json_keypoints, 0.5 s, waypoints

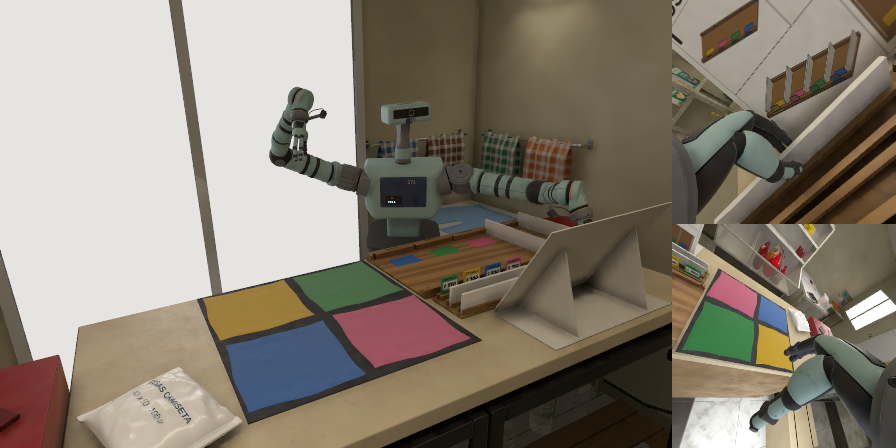R 441 -332 348, 0 0 -100, 100 0 0, 81, tips 13 -10 103, 18 89 104, 3 90 105. L 586 551 46, 0 0 -100, -83 -56 0, 24, tips 13 -21 105, 18 -58 105, 3 -57 106. Base. Camera 1919 14 589, -94 -15 -31, -15 99 -5
{"right": {"points": [441.3, -332.0, 467.9, 391.1, -331.8, 347.8, 491.7, -331.8, 347.9], "thumb": [12.6, -10.4, 103.3], "index": [17.8, 89.0, 104.3], "middle": [3.4, 89.6, 105.3]}, "left": {"points": [585.7, 551.0, 165.9, 567.7, 538.4, 45.9, 604.0, 563.0, 45.8], "thumb": [12.9, -20.8, 105.0], "index": [18.1, -57.5, 105.1], "middle": [3.4, -57.1, 105.7]}, "base": [0.0, 0.0, 0.000]}

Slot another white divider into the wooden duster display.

{"right": {"points": [441.0, -331.9, 467.9, 390.8, -331.8, 347.9, 491.4, -331.8, 348.0]}, "left": {"points": [584.8, 551.0, 165.3, 572.9, 542.5, 45.3, 597.1, 558.9, 45.3], "thumb": [12.9, -28.8, 104.0], "index": [18.1, -51.8, 105.1], "middle": [3.4, -48.9, 104.8]}, "base": [0.1, -0.1, 0.000]}
